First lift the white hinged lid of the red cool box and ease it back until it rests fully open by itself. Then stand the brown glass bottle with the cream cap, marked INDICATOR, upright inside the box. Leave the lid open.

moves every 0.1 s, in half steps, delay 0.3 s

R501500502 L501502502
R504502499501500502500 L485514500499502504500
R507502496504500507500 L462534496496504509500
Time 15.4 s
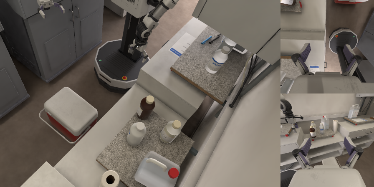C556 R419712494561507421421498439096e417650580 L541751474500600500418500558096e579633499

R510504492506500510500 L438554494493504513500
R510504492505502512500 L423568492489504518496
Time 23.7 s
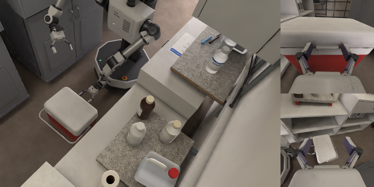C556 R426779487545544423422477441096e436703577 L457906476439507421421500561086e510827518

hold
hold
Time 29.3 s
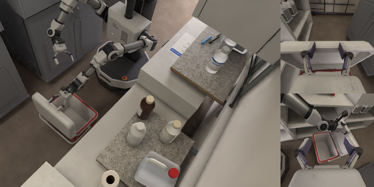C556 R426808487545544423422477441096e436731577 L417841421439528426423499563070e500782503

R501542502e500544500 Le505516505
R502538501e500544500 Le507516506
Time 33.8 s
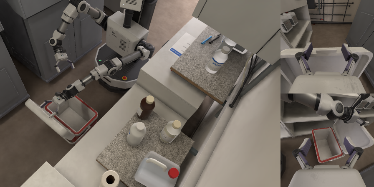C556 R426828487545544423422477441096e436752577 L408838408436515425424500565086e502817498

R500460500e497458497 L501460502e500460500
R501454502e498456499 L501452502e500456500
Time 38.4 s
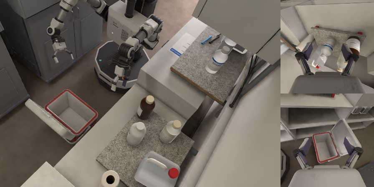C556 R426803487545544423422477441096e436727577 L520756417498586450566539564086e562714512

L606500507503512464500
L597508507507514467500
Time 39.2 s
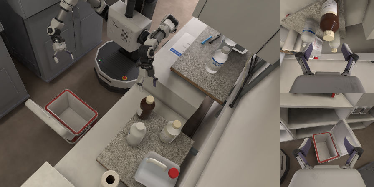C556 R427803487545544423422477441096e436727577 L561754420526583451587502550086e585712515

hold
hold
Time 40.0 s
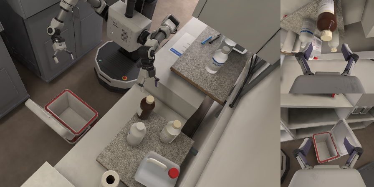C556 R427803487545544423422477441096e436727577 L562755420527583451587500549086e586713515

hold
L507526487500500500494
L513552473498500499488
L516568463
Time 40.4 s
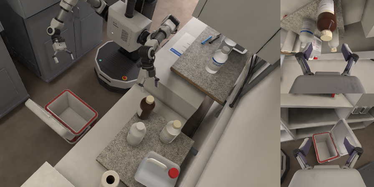C556 R427803487545544423422477441096e436727577 L562755420527583451587500549086e586713515

L516564465500500500497
L513552473
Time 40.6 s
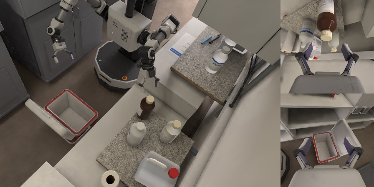C556 R426803487545544423422477441096e436727577 L562756419527583451587500549084e586713514

L510536480498498499500
L506518491
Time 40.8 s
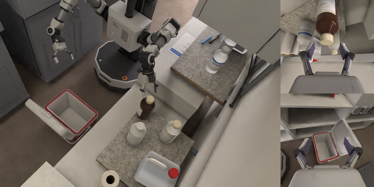C556 R427804487545544423422477441096e436727577 L564763415527583451587500549074e588715510

hold
hold
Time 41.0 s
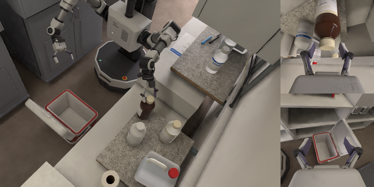C556 R427804487545544423422477441096e436727577 L566769411527583452587500549072e589718506

hold
L499500502500502500460
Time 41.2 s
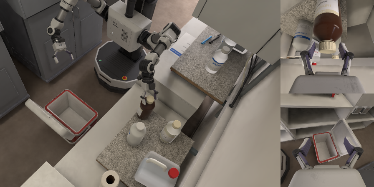C556 R427803487545544423422477441096e436727577 L566772410528583451587500550072e589719505

L499500502500502500460
L499500502500500500461
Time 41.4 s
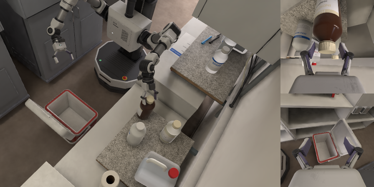C556 R427803487545544423422477441096e436727577 L566772410528583451587500550072e589719505

hold
hold
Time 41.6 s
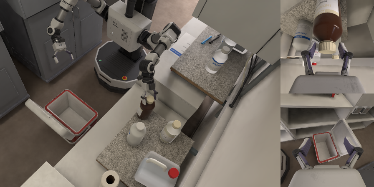C556 R427803487545544423422477441096e436727577 L566772410528583451587500549061e589719505

hold
hold
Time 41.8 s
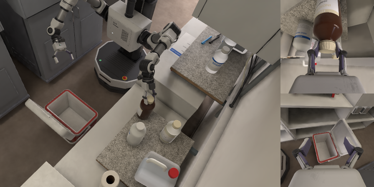C556 R427803487545544423422477441096e436727577 L566771410528583451587500549046e589719505

hold
L497482503
L490462506502502501500
L465442516500508500500
L438434529498514499500
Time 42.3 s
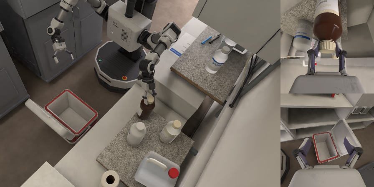C556 R427803487545544423422477441096e436727577 L566771410528583451587500549046e589719505

L413454539498522499500
L400480542500526500500
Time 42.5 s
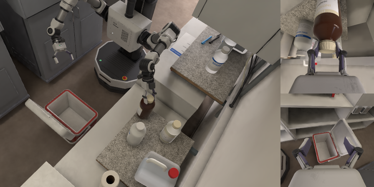C556 R427804487545545423422477441096e436727577 L565768410527584452587499548046e588718506

L394496542500530500500
L394496542498530499500
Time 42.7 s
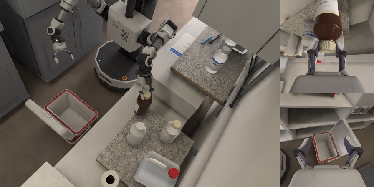C556 R427803487545545423422477441096e436727577 L557762413524583450590499543046e583716509

L393496544498530501500
L393496544500530500500
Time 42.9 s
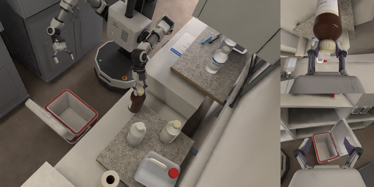C556 R427803487545545423422477441096e436727577 L546761417519583448594499534046e578713512

L396498543500530500500
L394502540500530500500
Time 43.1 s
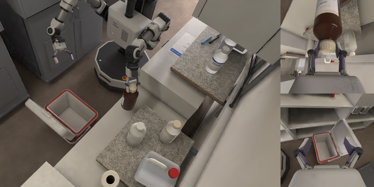C556 R427804487545545423422477441096e436727577 L535762421513583446597500524046e572711516

L395510538500530500500
L393520536500530500500
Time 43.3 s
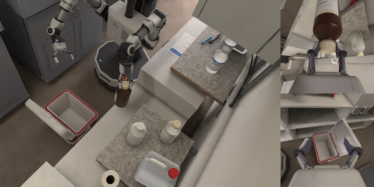C556 R427803487545545423422477441096e436727577 L524762425508583445599500513046e565710520

L398530533498528499500
L403540530498528499500
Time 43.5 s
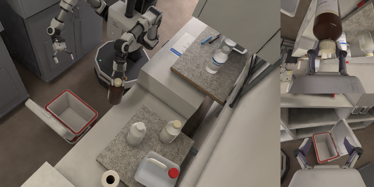C556 R427803487545545423422477441096e436727577 L513763429501583445600500503046e559710523

L407552525500528500500
L412560518500526500500
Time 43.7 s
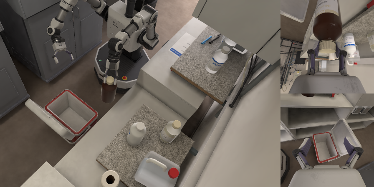C556 R426804487545545423422477441096e436727577 L502767432496583445600500492046e551710525

L420570514500524500500
L427576512498522499500
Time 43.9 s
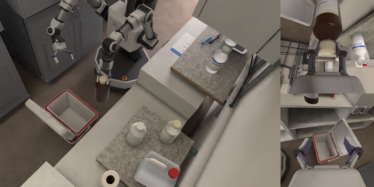C556 R426804487545545423422477441096e436727577 L491772435490583445598500482046e545712527

L436582506498520499500
L443586504500518500500
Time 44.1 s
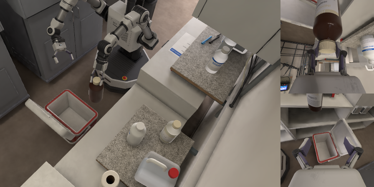C556 R426804487545545423422477441096e436727577 L482779437485583447596500473046e538715527

L449592499500518500500
L453594496500516500500
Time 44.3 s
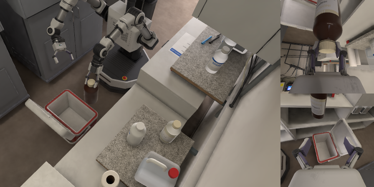C556 R426804487545544423422477441096e436727577 L474788437481583448594500466046e532718526

L458596495500514500500
L461596492498512501500
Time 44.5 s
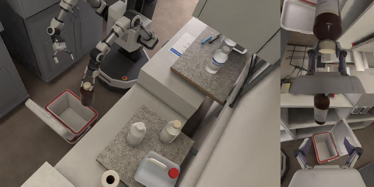C556 R426804487545544423422477441096e436727577 L468799437478583449592500460046e527723523

L461596492498512501500
L461596492499512502500
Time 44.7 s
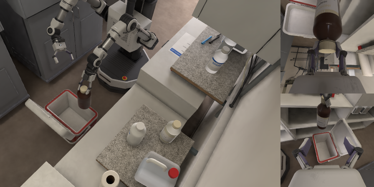C556 R426804487545544423422477441096e436727577 L463809436476584451589500455046e522728519

L463594492499512502500
L467586491498512501500
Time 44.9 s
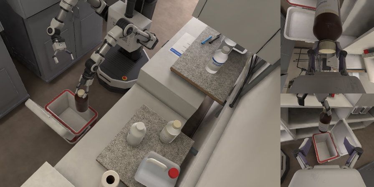C556 R426804487545544423422477441096e436727577 L459820435473583451587500451046e518734516

L473570493498510499500
L478550496499506502500
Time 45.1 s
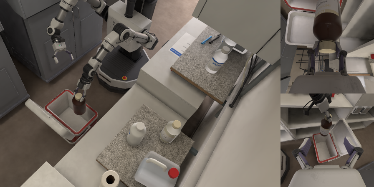C556 R426804487545544423422477441096e436727577 L454831434471583453585501448046e514741511

L488524499499504502500
hold
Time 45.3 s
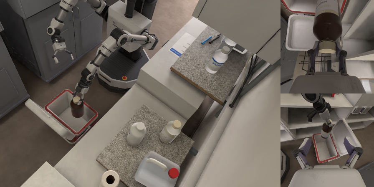C556 R426804487545544423422477441096e436727577 L451841433469583454583500444046e511748507

hold
hold
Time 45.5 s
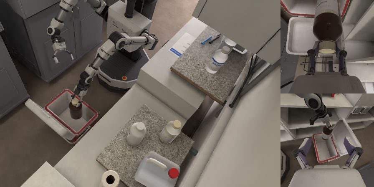C556 R426804487545544423422477441096e436727577 L449846433468583455582500442046e509754505

hold
hold
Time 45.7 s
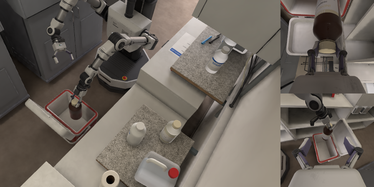C556 R426804487545544423422477441096e436727577 L448847433468583455581500442046e509755504

hold
L502492501
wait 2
L503492503
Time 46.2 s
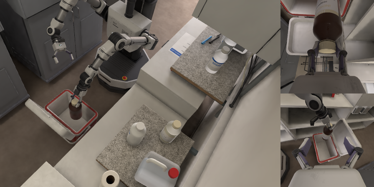C556 R426804487545544423422477441096e436727577 L449847433468583455581500442046e509755504

hold
hold
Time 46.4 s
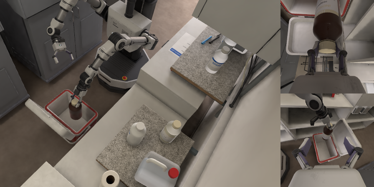C556 R426804487545544423422477441096e436727577 L449846432468583455581500442046e509755504

L501522502
L501552502
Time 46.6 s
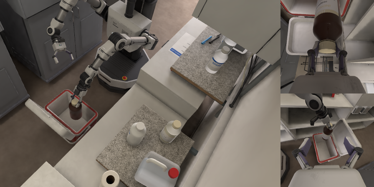C556 R426804487545544423422477441096e436727577 L449846433468583455581500442046e509755504

L501580502
L501586502
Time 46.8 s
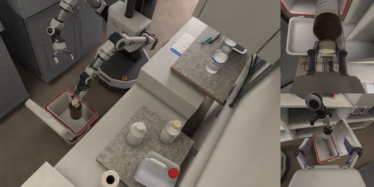C556 R426804487545544423422477441096e436727577 L449846433468583455581500442046e509755504

L501598502
L501606502
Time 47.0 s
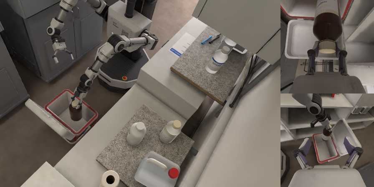C556 R426804487545544423422477441096e436727577 L449854432468583455581500442046e508758503

L501610504
L503610505
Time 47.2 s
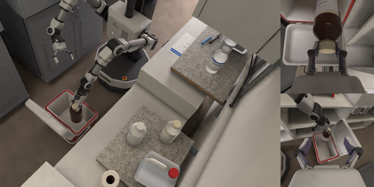C556 R426804487545544423422477441096e436727577 L449864432468583455581500442046e507765500

L503610503498500501500
L501608502
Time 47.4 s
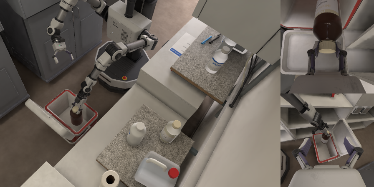C556 R426804487545544423422477441096e436727577 L448876432468583455581500442046e506774498

L501604502
L501600502
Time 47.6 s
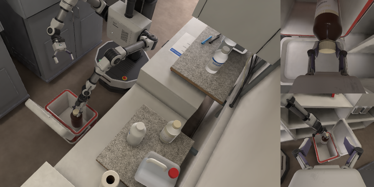C556 R426804487545544423422477441096e436727577 L449888432468583455581500442046e505784496

L500588500
L500576500
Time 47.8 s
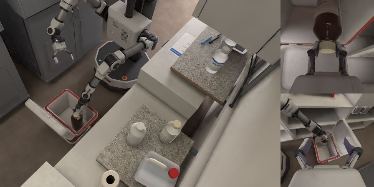C556 R426804487545544423422477441096e436727577 L449900433468583454581500442046e505795494

L500560500
L500548500
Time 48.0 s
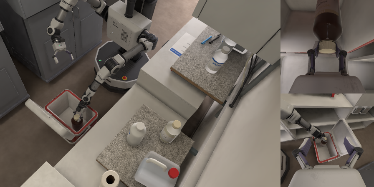C556 R426804487545544423422477441096e436727577 L449911433468583455581500442046e507807494

L499532498
L500522500
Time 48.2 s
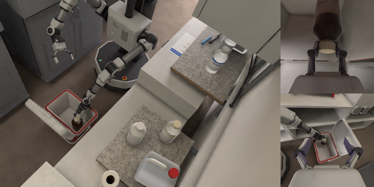C556 R426804487545544423422477441096e436727577 L449919433468583455582500442046e508817495

L500508500
hold
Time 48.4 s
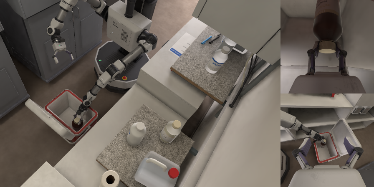C556 R426804487545544423422477441096e436727577 L449924433468583454582500442046e510826497

hold
hold
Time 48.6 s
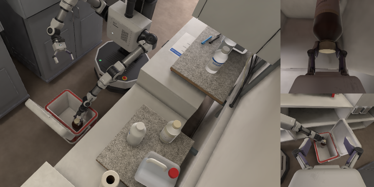C556 R426803487545544423422477441096e436727577 L449926432468583454581500442046e512831498

hold
L501494502
hold
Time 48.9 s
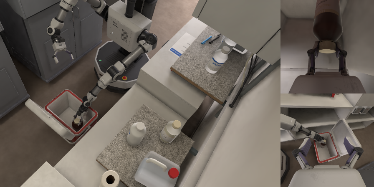C556 R426803487545544423422477441096e436727577 L449926432467583454581500442046e512832498

hold
hold
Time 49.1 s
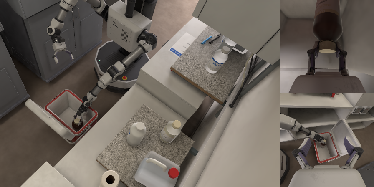C556 R426804487545544423422477441096e436727577 L449926432467583454581500442046e512832498

L501492502
hold
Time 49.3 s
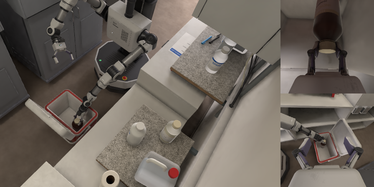C556 R426804487545544423422477441096e436727577 L449926433468583454581500442046e512831498

hold
hold
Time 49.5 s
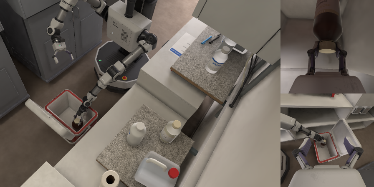C556 R426804487545544423422477441096e436727577 L449926433468583454581500442046e512831498

hold
L499498498499500502532
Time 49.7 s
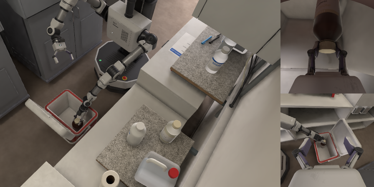C556 R426804487545544423422477441096e436727577 L449926433468583454581500442046e511830497

L500500500
L503502503
hold
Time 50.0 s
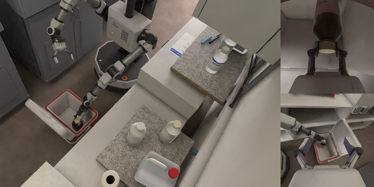C556 R426804487545544423422477441096e436727577 L449926433468583454581500442046e511830497

hold
hold
